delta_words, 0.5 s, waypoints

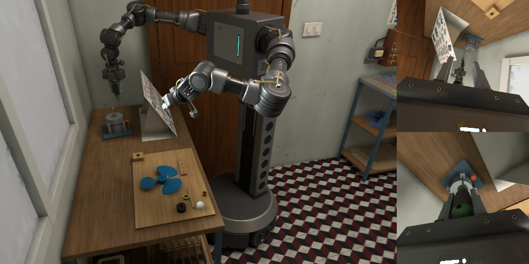R -458 612 1461, 0 100 0, 99 0 -14, 33. L -126 515 1069, -45 62 64, -82 0 -57, 40. Base. Camera 842, -1 52 86, 100 2 0

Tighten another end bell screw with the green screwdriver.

R right 1 away 1 ccw 70 close 13 L right 0 tipaway 0 B500500500
